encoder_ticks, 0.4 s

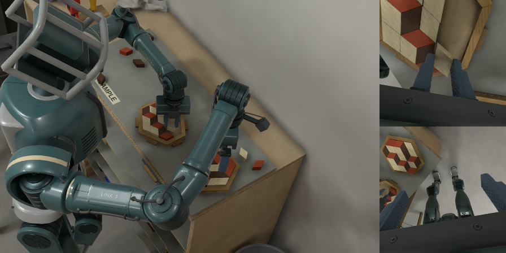R joints 104 19 -75 80 -80 111 -115, 476 -69 396, 0 0 -100, 0 -100 0, 110. L joints 39 64 -59 122 -116 88 -30, 345 270 73, 0 0 -100, 99 11 0, 26. Torso joints 503. Base. Camera 319 -927 1527, 5 63 -77, 100 3 8
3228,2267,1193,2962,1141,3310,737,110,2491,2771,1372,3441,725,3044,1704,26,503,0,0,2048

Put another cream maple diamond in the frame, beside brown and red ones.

3228,2268,1193,2963,1141,3310,737,110,2471,2758,1356,3421,696,3018,1701,21,503,0,0,2048
